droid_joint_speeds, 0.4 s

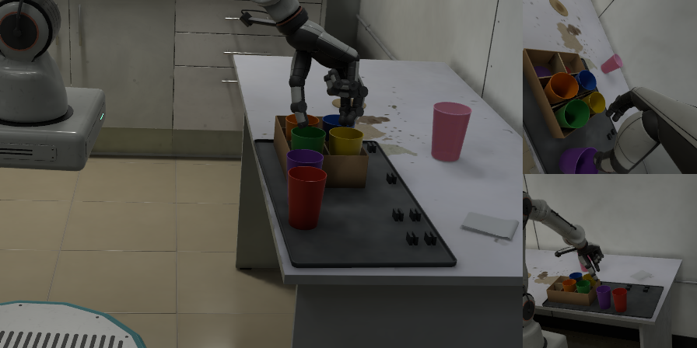R joints -1 13 118 -3 14 -37, 647 5 171, 10 -33 -94, 89 46 -7, 83, tips 21 14 176, 34 119 178, 9 119 178, -14 57 94, -30 55 84. Torso joints 472. Camera 452 -1637 739, 4 92 -39, 100 -2 6

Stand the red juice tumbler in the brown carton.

[0.08, -0.06, 0.11, -1.53, 0.10, 1.63, 0.39, 0.000, 0.000, 0.000, 0.000, 0.000, 0.000, 0.000, 0.000, 0.000, 0.000, 0.000, 0.000, 0.000, 0.000, 0.000, 0.000]
